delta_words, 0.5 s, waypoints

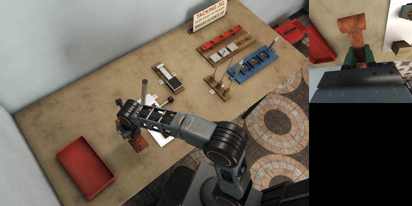R -23 979 383, -1 100 2, 78 -1 63, 24. Base. Camera 1088, 7 88 47, 100 -8 0

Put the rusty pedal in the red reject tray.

R left 162 down 30 near 109 tipaway 1 ccw 2 tipleft 1 close 24 B500500500
